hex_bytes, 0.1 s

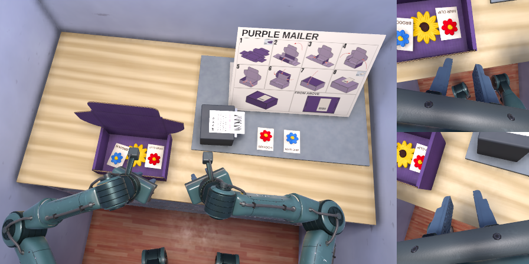R 4 880 156, -19 88 44, 92 0 40, 33. L -155 877 144, 17 94 30, 89 -2 -46, 33. Base. Camera 1026, 0 95 31, 100 1 0

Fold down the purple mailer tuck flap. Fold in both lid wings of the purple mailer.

85081D7C58D68306D0B33818723763790893963B2D800800800
